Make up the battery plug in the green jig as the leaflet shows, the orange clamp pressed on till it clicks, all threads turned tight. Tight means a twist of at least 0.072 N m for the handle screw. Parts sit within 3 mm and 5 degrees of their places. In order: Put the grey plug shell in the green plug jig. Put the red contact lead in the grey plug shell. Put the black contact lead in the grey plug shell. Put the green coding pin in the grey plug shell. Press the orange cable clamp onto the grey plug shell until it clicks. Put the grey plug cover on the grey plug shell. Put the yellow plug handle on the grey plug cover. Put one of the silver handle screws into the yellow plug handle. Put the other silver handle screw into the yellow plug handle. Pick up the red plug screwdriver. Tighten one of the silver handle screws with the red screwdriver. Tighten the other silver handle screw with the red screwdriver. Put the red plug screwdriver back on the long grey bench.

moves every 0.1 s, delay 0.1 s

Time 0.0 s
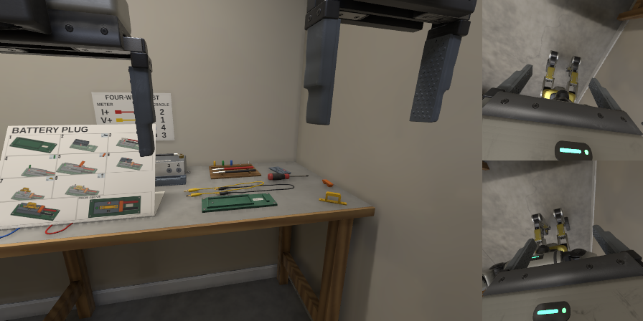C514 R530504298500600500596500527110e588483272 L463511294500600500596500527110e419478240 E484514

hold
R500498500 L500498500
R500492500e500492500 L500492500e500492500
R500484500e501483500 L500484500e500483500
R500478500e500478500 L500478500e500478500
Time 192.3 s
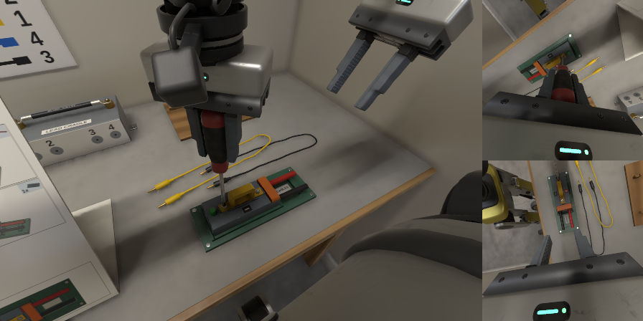C547 R538541320458588479455500589045e611533297 L492550299500600500408500538029e431486262 E470547

L500502500500560500500e493516508
L500502500500560499500
L500502500500560499500
L500502500500560499500e496512506
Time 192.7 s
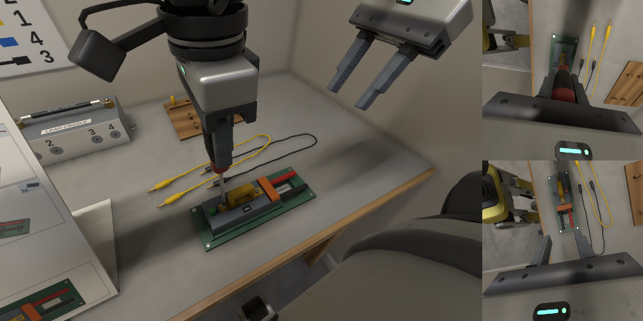C547 R538541320458588479455500589045e611533297 L492550299500600500471500596029e428493266 E470547

L500502500500560499500
L500502500500560499500
L500502500500560500500
L500502500500560500500e498515506
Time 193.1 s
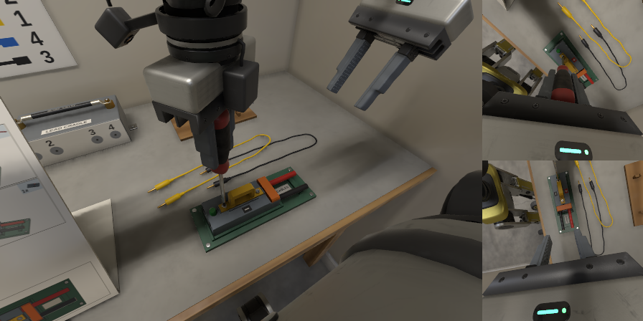C547 R538541320458588479455500589045e611533297 L492550299500600500555500583029e427499268 E470547

L500502499500560499500
L500502500500560499500
L500502500500556499500
L500502500499535500500
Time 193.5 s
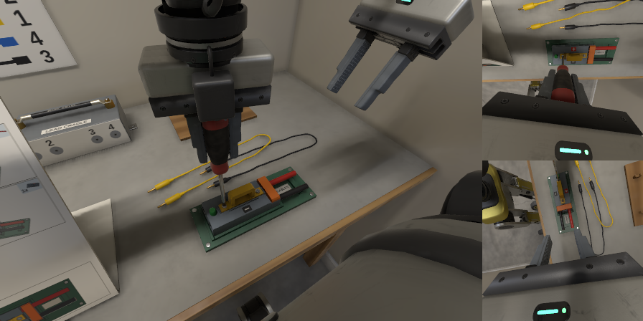C547 R538541319458588479455500589045e611533297 L492550299500600500599500511029e426505271 E470547

L500502500499513500500
hold
L500502499500501499500
hold
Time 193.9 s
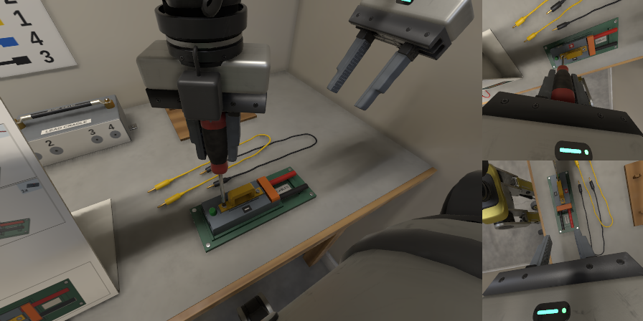C547 R538541320458588479455500589045e611533297 L492550299500600500600500491029e426507271 E470547

hold
L500499500499497500500
L500495500499491500500
L500495500500472500500e501489496
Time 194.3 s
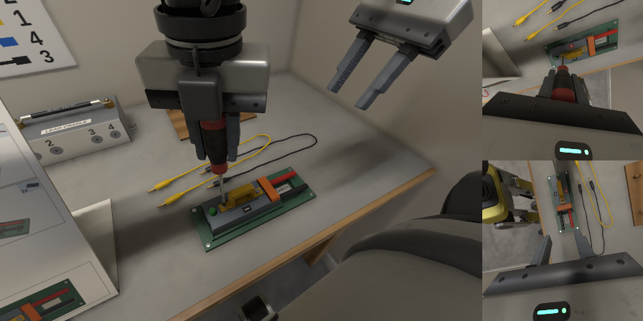C547 R538541319458588479455500589045e611533297 L492550298500600500600500495029e426507271 E470547

L500498501500453500500e500485494
L500499501500444500500
L501499501500442500500
L501500500500442500500
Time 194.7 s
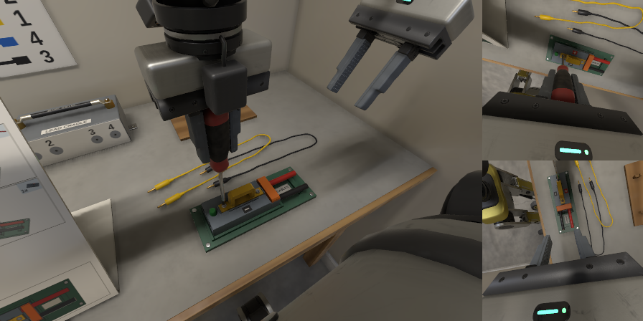C547 R538541320458588479455500589045e611533297 L492549299500600500580500560029e427501269 E470547

L500500500500442500500
L500499501500442500500
L500500501500442500500e504483492
L500500501500443500500
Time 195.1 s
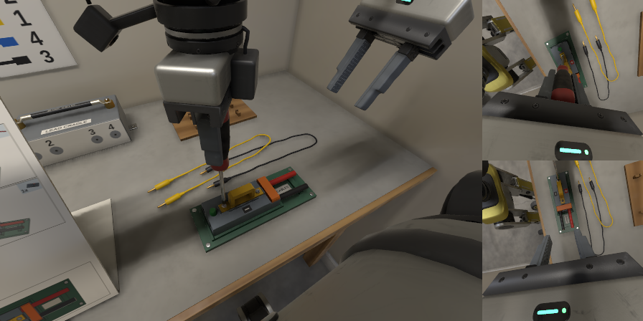C547 R538541319458588479455500589045e611533297 L492549299500600499506501600029e427496267 E470547

L500499501500443500500
L499500501500442501500
L500500500500442501500
L500500500500442500500e509481488
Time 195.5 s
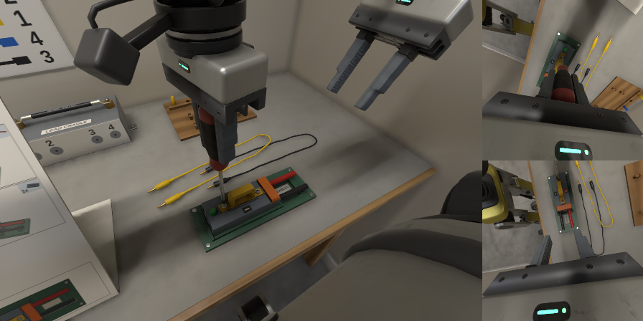C547 R538541319458588479455500589045e611533297 L492549299500600499428500569029e430489263 E470547

L499500500500442500500
L499499500500443500500
L499499499500443500500
L499500499500442501500
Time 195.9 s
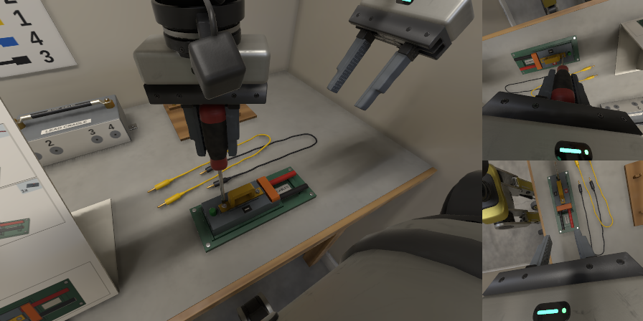C547 R538541319458588479455500589045e611533297 L492549299501600500401500490029e434481258 E470547

L500500500500442501500
L500499500500442500500
L500499500500442500500e519483485
L499500499500443500500
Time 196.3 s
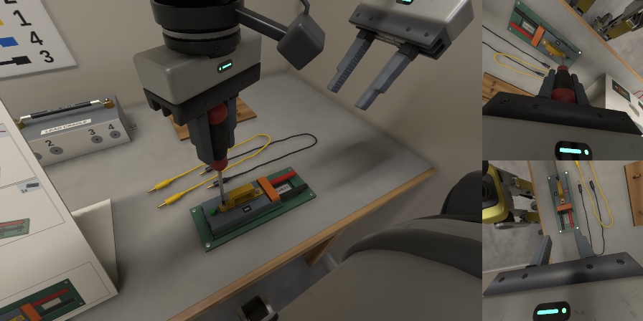C547 R538541320458588479455500589045e611533297 L491549299500600500444500417029e440474253 E470547

L500501499500447500500
L500504499500466500500
L500506500500492500500
L500505500500523500500
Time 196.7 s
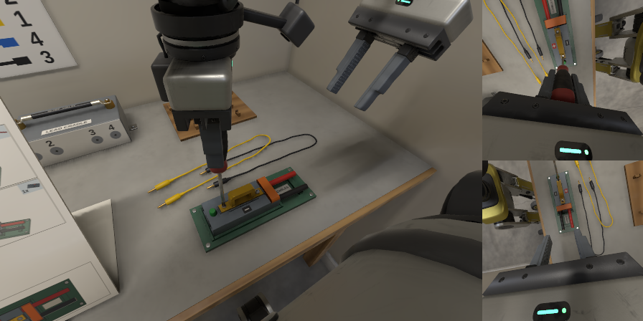C547 R538542320458588479455500589045e611533297 L491550299500600500503500400029e447469248 E470547

L500502501500547500500
L500503501500558500500
L499503501500560500500
L499503501500560500500
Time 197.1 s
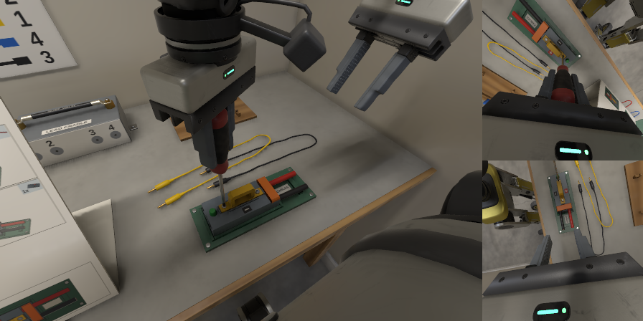C547 R538542320458588479455500589045e611533297 L492550299500600500440500420029e441473252 E470547

L500503501500559500500e485517513
L500503501500559500500
L500502501500560500500
L500503501500560500500
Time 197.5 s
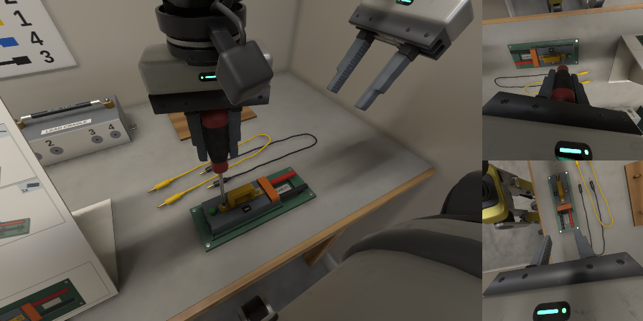C547 R538541319458588479455500589045e611533297 L492550299500600500400500495029e435480258 E470547

L500503501500560499500
L500502500500560499500e490517510
L500502500501560499500
L500502500501560499500
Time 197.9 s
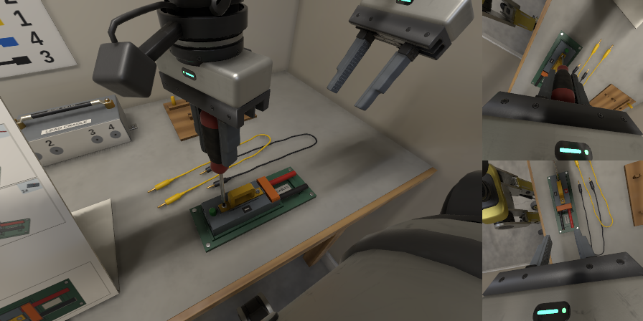C547 R538541320458588479455500589045e611533297 L492550299500600499433500574029e430488263 E470547

L500502500500560499500
L500502501500560500500
L500502500500560500500e496515507
L500502500500559499500
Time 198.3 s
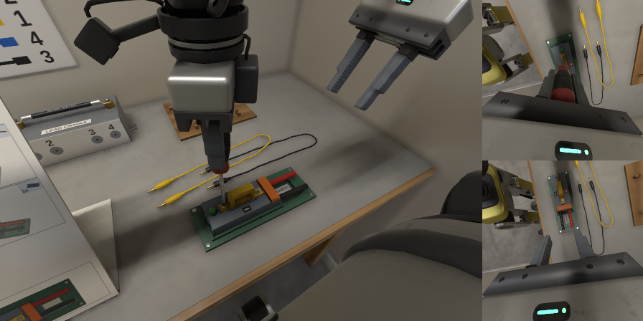C547 R538541320458588479455500589045e611533297 L492550299499600500515500599029e428495267 E470547

L500502500500559499500
L500502500500560499500
L500502500500560499500
L499502500500560499500
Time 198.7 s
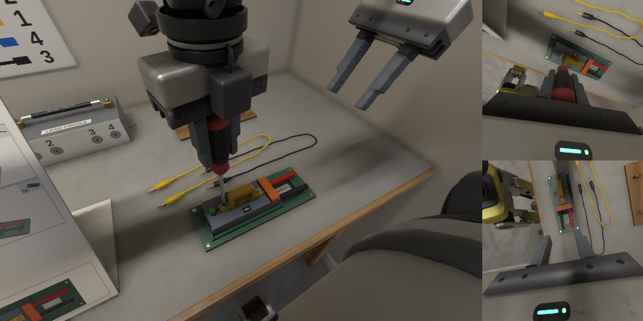C547 R538541320458588479455500589045e611533297 L492550299500600500585500552029e427502269 E470547

L499502500500556499500e498512504
L500502500500535500500
L500502500500514500500
hold
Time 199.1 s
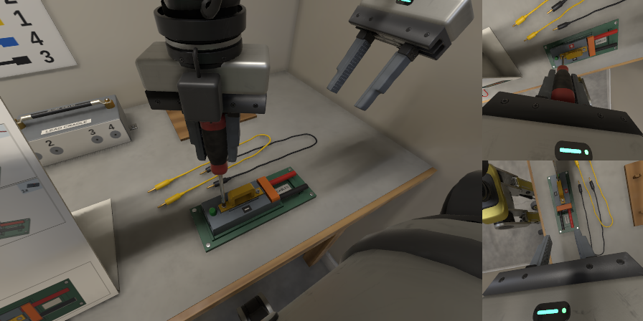C547 R538541320458588479455500589045e611533297 L492550299500600500600500492029e426506271 E470547

hold
L500501500499497500500
L500500500499494500500
L500497500
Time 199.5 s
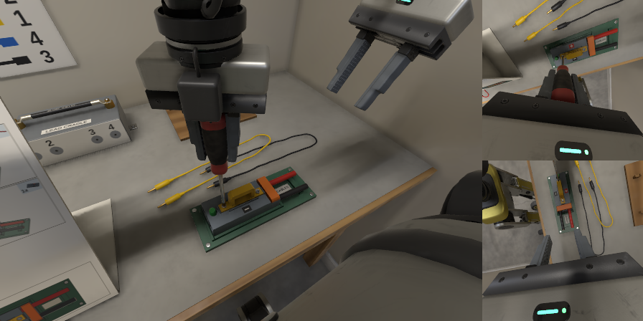C547 R538541319458588479455500589045e611533297 L492550299500600500600500494029e426506271 E470547

L500495500500494499500
L500496500500476500500
L500498500500455500500
L501500500500445500500
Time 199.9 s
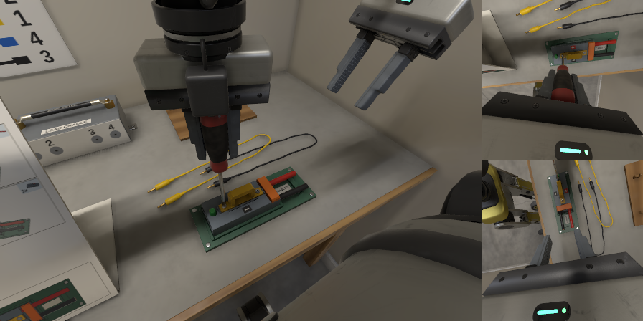C547 R538541319458588479455500589045e611533297 L492549298500600500598500520029e426505270 E470547

L501500501500443500500
L500500501500443500500e502484493
L500499501500443500500
L500499500500443500500
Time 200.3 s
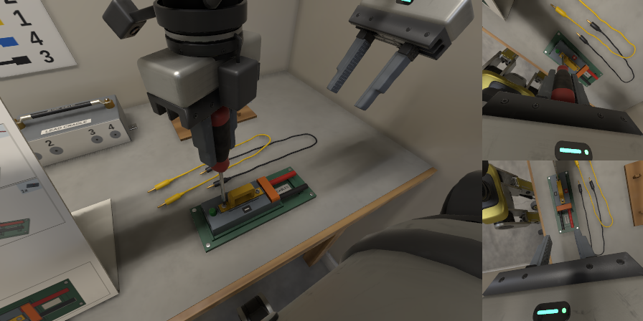C547 R538541319458588479455500589045e611533297 L492549299500600500549500587029e427499268 E470547

L500500501500443500500
L500500501500443500500
L500499501500443500500e506482491
L500499500500443500500
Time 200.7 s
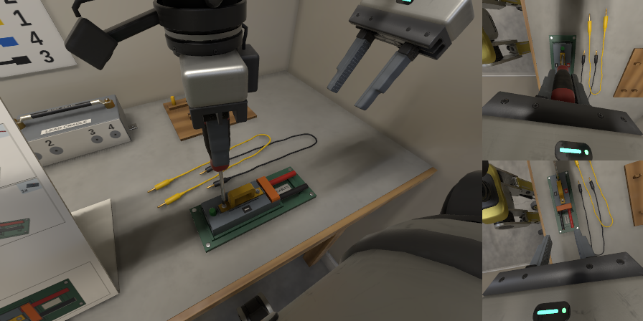C547 R538541319458588479455500589045e611533297 L492549299501600500466500594029e428493265 E470547

L500500500500444501500
L499500500500444501500
L499500500500443500500
L500500500500443500500e510482487
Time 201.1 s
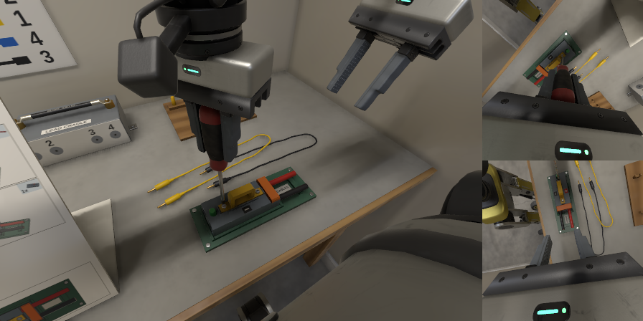C547 R538541319458588479455500589045e611533297 L492549299500600500407500536029e431485261 E470547

L500500500500443500500
L500499500500443500500
L499499500500443500500
L499500500500443500500
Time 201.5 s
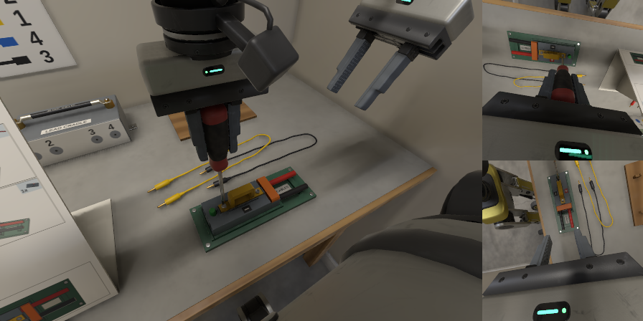C547 R538541319458588479455500589045e611533297 L491549299500600500412500453029e436478256 E470547

L500500499500443500500e519484485
L500499499500444501500
L500499499500448501500
L500500500500467500500
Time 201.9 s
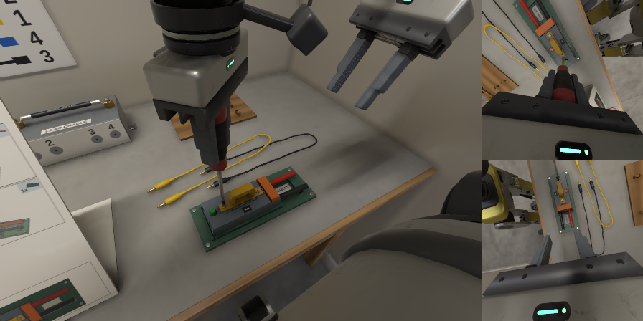C547 R538541319458588479455500589045e611533297 L491549299500600500477500403029e444471250 E470547

L499500500500488499500
L499500500
hold
hold
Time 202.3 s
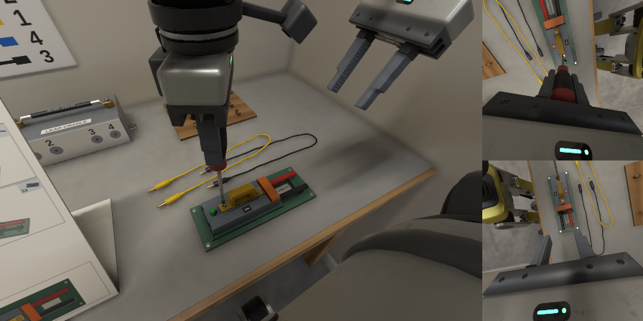C547 R538541319458588479455500589045e611533297 L491549299501600500496500400029e447469247 E470547

L500504499
L500507499500504501500
L500505500500524500500
L500503501500546500500
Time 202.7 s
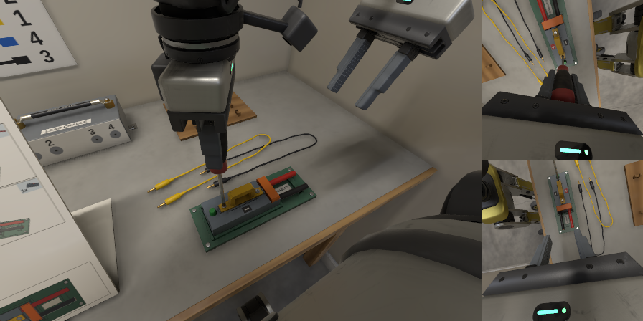C547 R538541320458588479455500589045e611533297 L491550299500600500490500401029e446470248 E470547

L500503501500556500500
L500502501500558500500
L500502501500559500500
L500503501500559500500e485516514
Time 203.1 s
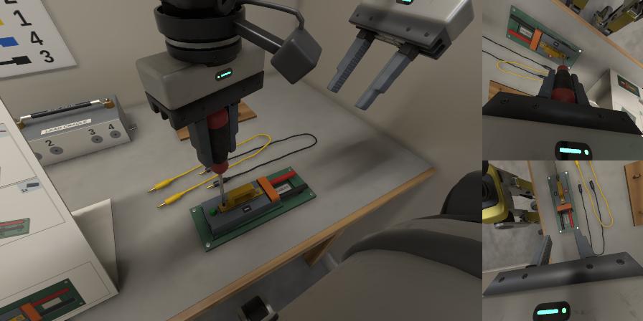C547 R538541320458588479455500589045e611533297 L492550299500600500420500440029e439475254 E470547

L500502501500558500500
L500502501500558500500
L500502501500558500500
L500502501500558499500
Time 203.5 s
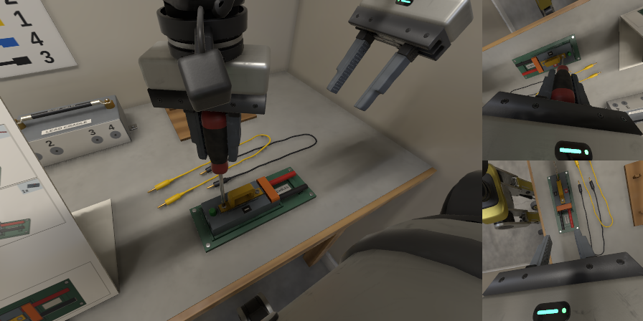C547 R538542320458588479455500589045e611533297 L492550299500600500402500522029e433483260 E470547

L500502500500559499500e491517509
L500502500500559499500
L500502500500558500500
L500502500500558500500
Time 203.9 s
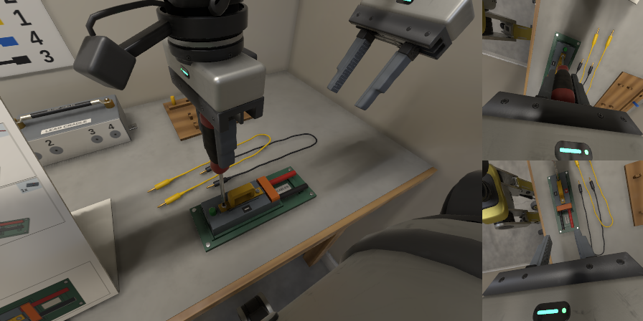C547 R538541319458588479455500589045e611533297 L492550299500600500454500589029e429490264 E470547

L500502500500559499500
L500502500500559499500e494515507
L500502500500559499500
L500502499500557499500
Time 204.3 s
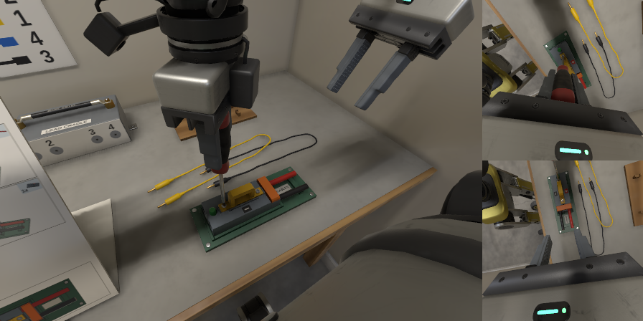C547 R538541320458588479455500589045e611533297 L492550299500600500537500593029e427497267 E470547

R500500500 L500500500500480500500
hold
hold
hold
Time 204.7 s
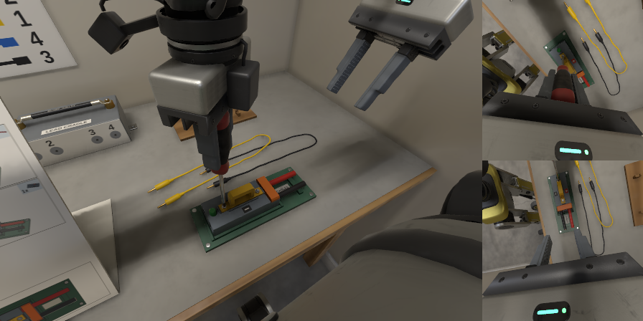C547 R538541319458588479455500589045e611533297 L492550299500600500531500595029e427498268 E470547

hold
L500501500500518500500
L500502500500535500500
L500502499500535500500
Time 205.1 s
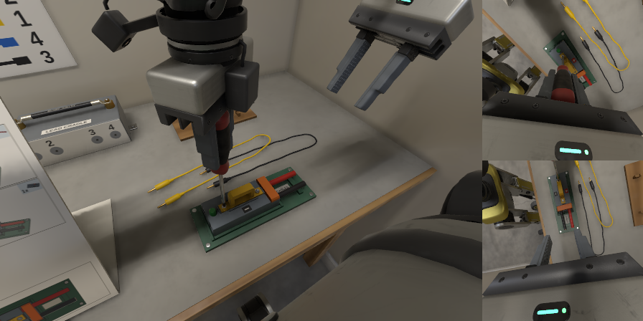C547 R538541319458588479455500589045e611533297 L492550299500600500547500588029e427498268 E470547

L500502499500527500500
L500502499500516500500
L500502500
hold
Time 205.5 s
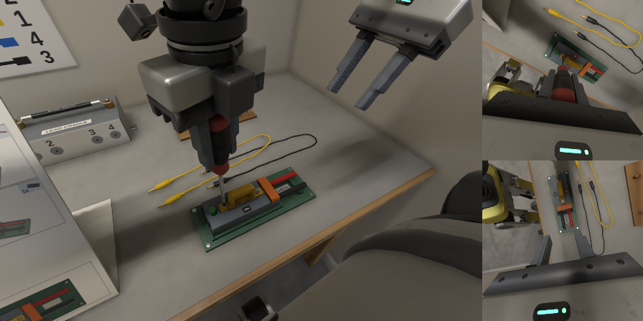C547 R538541319458588479455500589045e611533297 L492550299500600500571500570029e426501269 E470547

hold
L500501500500498500500e500496498
L500500500500495500500
L500499500500496500500
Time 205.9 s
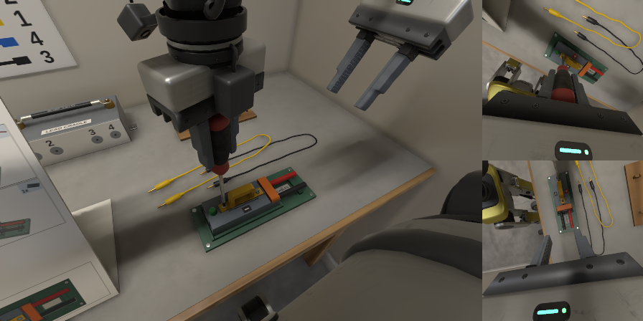C547 R538541319458588479455500589045e611533297 L492550299500600500569500572029e426501269 E470547

L500497500500498500500
L500493500
L500492500
L500494500
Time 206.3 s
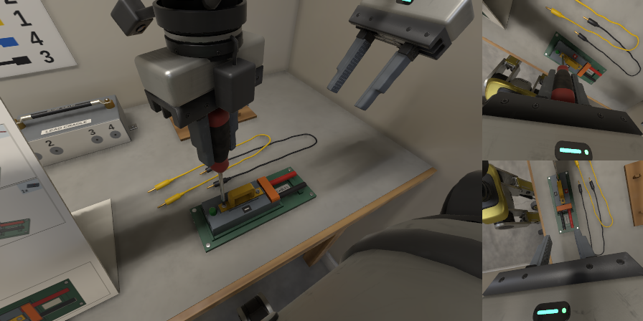C547 R538541319458588479455500589045e611533297 L492549299500600500567500574029e427500268 E470547

hold
hold
hold
L500488500
L500477500501501498500
